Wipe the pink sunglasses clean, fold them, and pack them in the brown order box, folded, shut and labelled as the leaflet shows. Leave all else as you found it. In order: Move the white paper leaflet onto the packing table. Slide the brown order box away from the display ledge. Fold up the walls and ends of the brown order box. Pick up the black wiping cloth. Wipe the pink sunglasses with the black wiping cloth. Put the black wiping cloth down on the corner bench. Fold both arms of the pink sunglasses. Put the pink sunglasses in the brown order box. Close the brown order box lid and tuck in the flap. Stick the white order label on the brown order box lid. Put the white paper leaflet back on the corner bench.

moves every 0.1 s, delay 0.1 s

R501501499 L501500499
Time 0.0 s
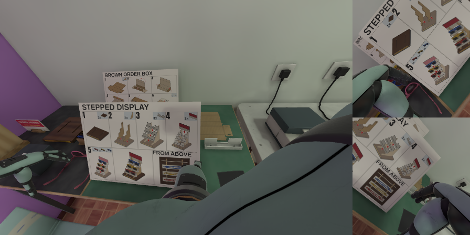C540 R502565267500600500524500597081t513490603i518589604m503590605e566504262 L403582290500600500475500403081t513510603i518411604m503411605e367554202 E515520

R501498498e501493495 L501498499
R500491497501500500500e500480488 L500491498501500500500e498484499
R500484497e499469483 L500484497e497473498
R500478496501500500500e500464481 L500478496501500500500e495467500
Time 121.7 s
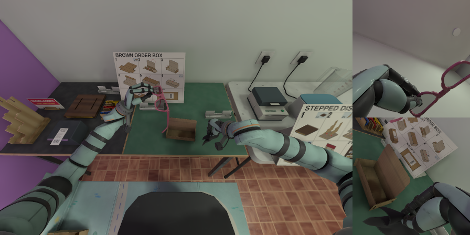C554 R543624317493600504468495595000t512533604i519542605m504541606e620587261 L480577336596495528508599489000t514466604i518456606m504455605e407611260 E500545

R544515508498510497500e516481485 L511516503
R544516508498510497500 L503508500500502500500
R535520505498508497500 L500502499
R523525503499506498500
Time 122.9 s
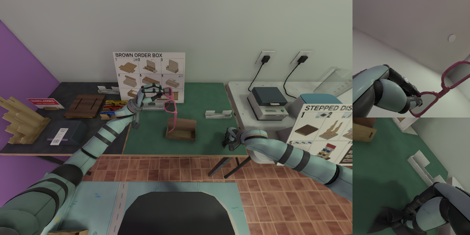C554 R570650322500600499489501599000t512533604i519542605m504541606e624588249 L487581338598495519507599489000t514466604i518456606m504455605e412610266 E500545

hold
hold
R498501500
hold
hold
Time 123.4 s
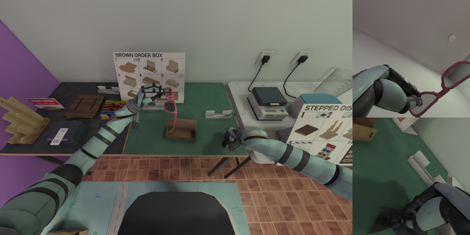C554 R570650322500600499489501599000t512533604i519542605m504541605e624588249 L487581338598495519507599489000t514466604i518456606m504455605e412610266 E500545

hold
Rt502509497i498491497m500496498
Rt501503498i499498499m499502499
Rt501494500i499509501m499511500
Rt501490500i500515501m500517501
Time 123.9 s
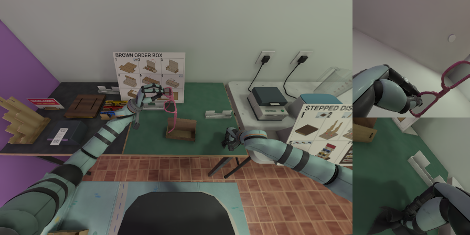C554 R570650322500600499489501599000t511531604i518541605m503542605e624588249 L487581338598495519507599489000t514466604i518456606m504455605e412610266 E500545

Rt502490501i500517501m500514501
Rm500508500
Rt500497500i500509498
Ri500505498
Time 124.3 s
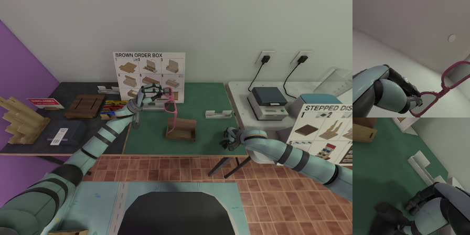C554 R570650322500600499489501599022t513522605i518557606m503557606e624588249 L487581338598495519507599489000t514466604i518456606m504455605e412610266 E500545

Ri500501499
Rt500499500i500499500
R499496499i500498501
R499484499 L499501500501500501500
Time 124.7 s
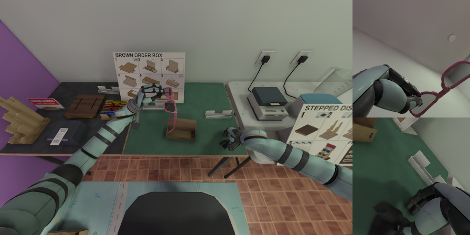C554 R570650322500600499489501599024t513522604i518559605m503557605e624588249 L487581338598495519507599489000t514466604i518456606m504455605e412610266 E500545

R497473499500500502500
R489468498499500509500i500499500
R480469497498500517500
R475472496497499522500
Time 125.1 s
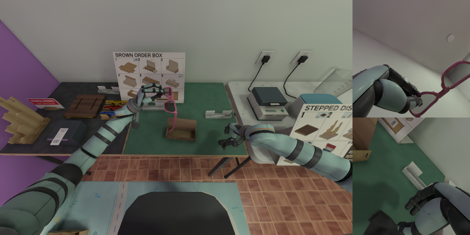C554 R566638322491600498489500599023t513521604i518557605m503557605e627583250 L487581338598496519506599490000t514466604i518456606m504455605e412610266 E500545

R473475495497499524500
R471476495497499525500
R470476495496499526500
R470476495496499526500
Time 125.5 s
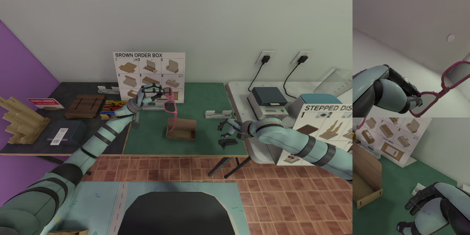C554 R553626320456590493487501599023t513521604i518557605m503557605e629579249 L487581338598496519506599489000t514466604i518456606m504455605e412610266 E500545

R471477495497499526500
R470478495497499526500
R470477495496499526500
R470477494496499526500
